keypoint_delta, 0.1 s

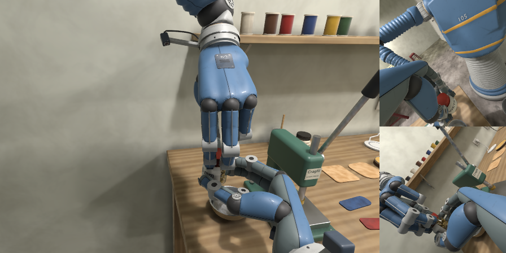R 70 300 421, -80 0 60, 60 0 80, 48, tips 27 37 197, 41 111 200, 10 112 200, -19 69 91. L 59 244 425, 7 100 1, -8 0 100, 35, tips 19 -43 197, 42 -103 199, 11 -106 200, -19 -69 90. Camera 480, 1 40 92, 100 -2 0

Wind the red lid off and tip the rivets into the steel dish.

R493501491518499531508499502t502529493i498484496m500484494r500499500 L501499498493499486507499521t512470492i498513497m499517493r500500500
